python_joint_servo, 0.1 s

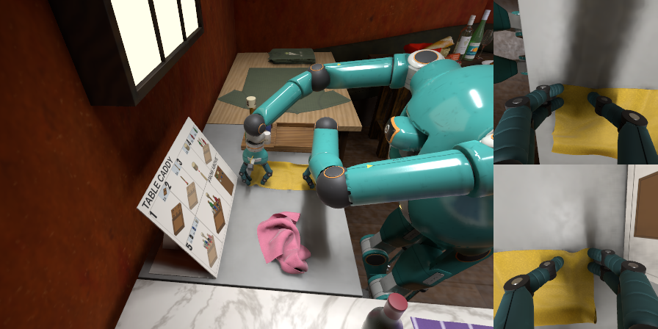R joints 93 32 -85 63 91 -74 55, 570 -80 17, 1 1 -100, 100 -8 0, 34, tips 0 -26 145, 12 25 147, -12 25 147. L joints 86 20 -78 99 -106 87 98, 339 -70 18, -3 0 -100, 100 1 -3, 34, tips 0 26 145, 12 -25 147, -12 -25 147. Torso joints 463. Base. Camera 484 718 711, 11 -78 -61, -99 -11 -4
right.servo_j([1.617, 0.563, -1.491, 1.108, 1.589, -1.286, 0.962])
right.gripper.move(0.034)
right.move_thumb(0.000, -0.026, 0.145)
right.move_index(0.012, 0.025, 0.147)
right.move_middle(-0.012, 0.025, 0.147)
left.servo_j([1.496, 0.340, -1.355, 1.735, -1.845, 1.518, 1.704])
left.gripper.move(0.034)
left.move_thumb(0.000, 0.026, 0.145)
left.move_index(0.012, -0.025, 0.147)
left.move_middle(-0.012, -0.025, 0.147)
torso.move(0.463)
base.move(0.000, 0.000, 0.000)

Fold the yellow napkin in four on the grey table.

right.servo_j([1.613, 0.559, -1.492, 1.100, 1.586, -1.281, 0.958])
right.move_thumb(0.000, -0.026, 0.146)
left.servo_j([1.493, 0.338, -1.358, 1.729, -1.846, 1.515, 1.701])
left.move_thumb(0.000, 0.026, 0.146)
